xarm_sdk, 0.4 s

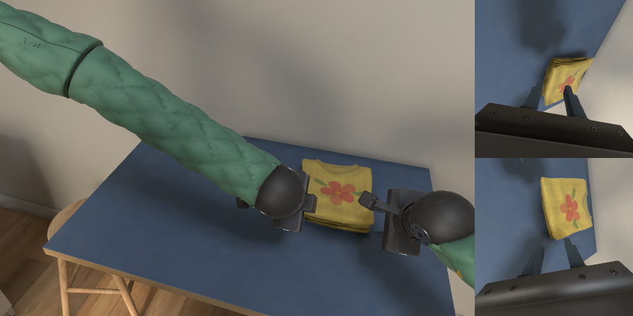R 796 -326 127, 59 30 -75, 76 10 64, 40. L 779 -168 126, 65 -12 -75, 76 10 64, 40. Camera 239 -243 669, 73 30 -61, 38 -92 0
right.set_servo_cartesian([796.2, -325.6, 127.2, 139.5, -9.5, 105.7])
right.set_gripper_position(309)
left.set_servo_cartesian([778.8, -167.9, 126.3, 139.4, 8.9, 89.9])
left.set_gripper_position(309)

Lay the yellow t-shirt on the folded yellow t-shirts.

right.set_servo_cartesian([793.6, -342.3, 174.4, 146.2, -8.4, 103.9])
right.set_gripper_position(650)
left.set_servo_cartesian([771.0, -162.2, 172.4, 146.4, 7.7, 92.3])
left.set_gripper_position(649)
